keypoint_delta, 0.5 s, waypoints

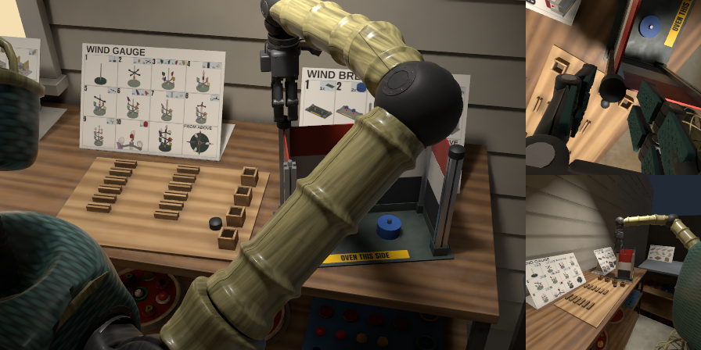R 22 715 1182, 0 100 0, 5 0 -100, 47. Base. Camera 1040, -2 61 80, 100 3 0

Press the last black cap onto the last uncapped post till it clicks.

R466467493501500496500500505 B500500500
